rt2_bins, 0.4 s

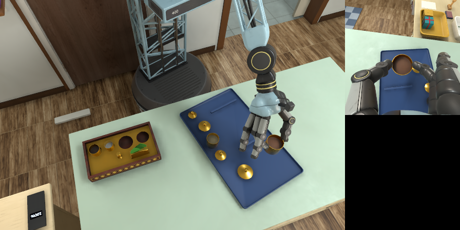R 935 -158 168, 65 -15 -74, -19 -98 3, 50, tips 0 -38 176, 30 99 176, 0 35 178, -30 104 172. Camera 1080 -630 948, -46 26 -85, 54 84 -3

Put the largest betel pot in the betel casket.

0 80 72 138 128 128 108 196 128 128 128 128 131 127 128 128 128 128 125 130
